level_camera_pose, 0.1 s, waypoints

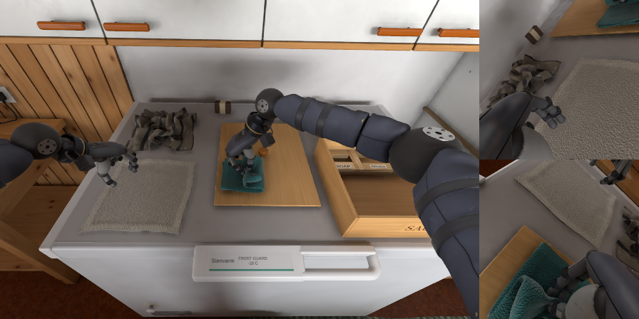R 25 490 453, 24 97 0, -97 24 1, 2, tips 14 37 124, 23 54 125, 6 55 125, -10 43 56, -22 41 51. L -325 478 411, 0 100 0, -50 0 -87, 49, tips 15 -14 125, 24 -78 125, 6 -79 125, -10 -40 66, -21 -39 60. Base. Head 0 45. Camera 543, 1 71 71, 100 -2 0
R506623363524597500403524501002t500500500i500500500m500500500r500500500l500500500 L419620353500600500450500413049t500500500i500500500m500500500r500500500l500500500 B500500500 E500500

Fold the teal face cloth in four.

R506623363524597500403524501064t501467500i501530500m500534500r500498506l500498505 L419620353500600500450500413043t500496499i500504500m500504500r499500500l500499499 E505496
